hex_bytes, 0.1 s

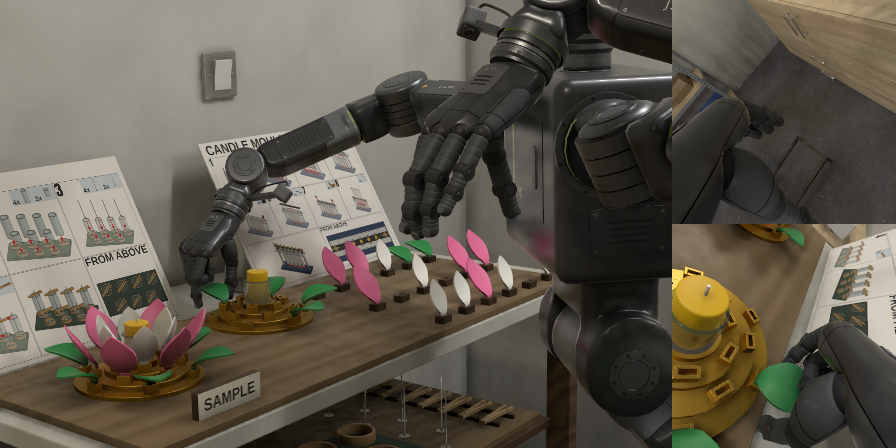R -215 468 1808, 0 100 -2, -64 -2 -77, 35, tips 15 12 124, 15 81 125, 7 43 71, -10 40 63, -21 39 55. L 110 187 1000, 0 100 0, 82 0 57, 96, tips 15 12 123, 21 -106 124, 4 -106 125, -13 -107 122, -28 -104 102. Base. Camera 504, 0 19 98, 100 3 0

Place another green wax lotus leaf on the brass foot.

800800800800800800A0880080080080080080080080080E8017FE8177FC7FE814800800800800800800000800800800800800800800800800800800800800800800800800800
